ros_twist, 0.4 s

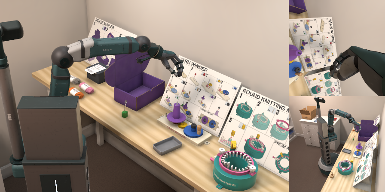R 216 -554 351, -31 -55 -78, 81 -58 8, 19, tips 15 28 124, 21 63 125, 4 61 125. Base. Camera -1577 -365 1313, 85 -2 -52, -2 -100 0

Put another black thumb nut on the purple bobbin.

twist: {linear: {x: 0.104, y: -0.013, z: -0.191}, angular: {x: -0.07, y: -0.02, z: 0.17}}
gripper: {position: 0.004}
thumb: {thumb_x: 0.000, thumb_y: 0.000, thumb_z: 0.000}
index: {index_x: 0.000, index_y: 0.000, index_z: 0.000}
middle: {middle_x: 0.000, middle_y: 0.000, middle_z: 0.000}
cmd_vel: {linear: {x: 0.000, y: 0.000}, angular: {z: 0.000}}
